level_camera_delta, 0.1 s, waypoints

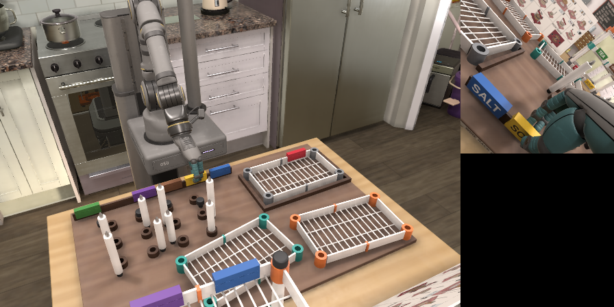R -113 620 788, 0 100 0, 41 0 -91, 14, tips 12 26 105, 20 51 106, 5 54 106. Base. Camera 663, -2 57 82, 100 3 0

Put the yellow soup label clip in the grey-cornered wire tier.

R500504500500501500486t500504500i500493499m500494500 B500500501
